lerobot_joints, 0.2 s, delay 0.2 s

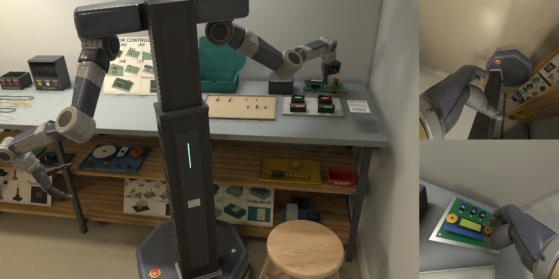R joints -77 -61 120 45 62 -52 -20, 240 -800 865, 2 -1 -100, 66 -75 2, 13, tips 12 28 124, 19 67 126, 7 45 70, -10 42 61, -21 41 56. L joints -36 -52 76 69 67 -100 56, 25 425 748, 26 -89 -38, 48 -23 85, 96, tips 15 12 123, 21 -106 124, 4 -106 125, -13 -107 122, -28 -104 102. Torso joints 598. Base. Camera -1228 220 1545, 83 -24 -50, -30 -95 -6
{"right_j1.pos": -77.3, "right_j2.pos": -61.0, "right_j3.pos": 120.2, "right_j4.pos": 45.5, "right_j5.pos": 62.2, "right_j6.pos": -52.0, "right_j7.pos": -20.5, "right_grip.pos": 13, "right_thumb_x.pos": 11.7, "right_thumb_y.pos": 28.1, "right_thumb_z.pos": 124.3, "right_index_x.pos": 19.2, "right_index_y.pos": 67.0, "right_index_z.pos": 125.7, "right_middle_x.pos": 6.6, "right_middle_y.pos": 44.7, "right_middle_z.pos": 69.6, "right_ring_x.pos": -9.8, "right_ring_y.pos": 42.1, "right_ring_z.pos": 61.4, "right_little_x.pos": -21.2, "right_little_y.pos": 41.0, "right_little_z.pos": 55.8, "left_j1.pos": -35.6, "left_j2.pos": -52.2, "left_j3.pos": 76.0, "left_j4.pos": 69.0, "left_j5.pos": 67.5, "left_j6.pos": -100.2, "left_j7.pos": 56.3, "left_grip.pos": 100, "left_thumb_x.pos": 15.0, "left_thumb_y.pos": 12.0, "left_thumb_z.pos": 123.1, "left_index_x.pos": 21.1, "left_index_y.pos": -105.7, "left_index_z.pos": 124.2, "left_middle_x.pos": 4.0, "left_middle_y.pos": -106.2, "left_middle_z.pos": 125.3, "left_ring_x.pos": -12.5, "left_ring_y.pos": -106.9, "left_ring_z.pos": 121.5, "left_little_x.pos": -28.1, "left_little_y.pos": -104.4, "left_little_z.pos": 102.2, "t1.pos": 598.1, "forward.pos": 0.0, "left.pos": 0.0, "turn_left.pos": 0.0}

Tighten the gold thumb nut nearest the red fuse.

{"right_j1.pos": -77.3, "right_j2.pos": -61.0, "right_j3.pos": 120.2, "right_j4.pos": 45.5, "right_j5.pos": 62.2, "right_j6.pos": -52.0, "right_j7.pos": -20.4, "right_grip.pos": 0, "right_thumb_x.pos": 7.4, "right_thumb_y.pos": 43.0, "right_thumb_z.pos": 123.2, "right_index_x.pos": 24.9, "right_index_y.pos": 52.8, "right_index_z.pos": 123.5, "right_middle_x.pos": 6.6, "right_middle_y.pos": 44.7, "right_middle_z.pos": 68.7, "right_ring_x.pos": -9.8, "right_ring_y.pos": 42.0, "right_ring_z.pos": 60.5, "right_little_x.pos": -21.3, "right_little_y.pos": 41.0, "right_little_z.pos": 55.5, "left_j1.pos": -35.6, "left_j2.pos": -52.2, "left_j3.pos": 76.1, "left_j4.pos": 69.0, "left_j5.pos": 67.5, "left_j6.pos": -100.2, "left_j7.pos": 56.3, "left_grip.pos": 100, "left_thumb_x.pos": 15.0, "left_thumb_y.pos": 12.0, "left_thumb_z.pos": 123.1, "left_index_x.pos": 21.1, "left_index_y.pos": -105.7, "left_index_z.pos": 124.2, "left_middle_x.pos": 4.0, "left_middle_y.pos": -106.2, "left_middle_z.pos": 125.3, "left_ring_x.pos": -12.6, "left_ring_y.pos": -106.9, "left_ring_z.pos": 121.5, "left_little_x.pos": -28.2, "left_little_y.pos": -104.4, "left_little_z.pos": 102.2, "t1.pos": 598.1, "forward.pos": 0.0, "left.pos": -0.1, "turn_left.pos": 0.0}
